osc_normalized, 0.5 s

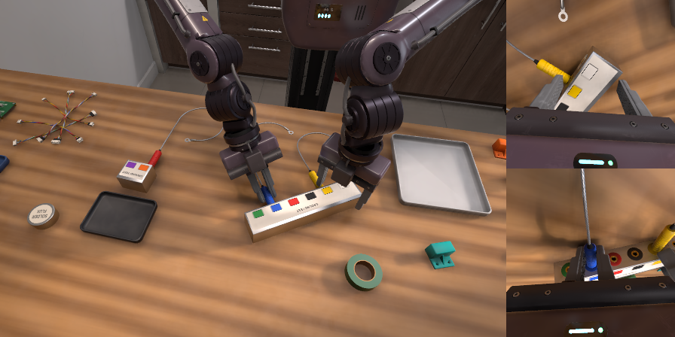R 554 -181 24, 39 35 -85, -39 90 19, 15. L 558 -32 45, 0 1 -100, 61 79 1, 79. Camera 898 -203 562, -60 -1 -80, -2 100 0

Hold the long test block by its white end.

[0.000, 0.000, 0.000, 0.000, 0.000, 0.000, 1.00, -0.004, 0.000, -0.026, -0.011, 0.000, 0.000, -0.20]
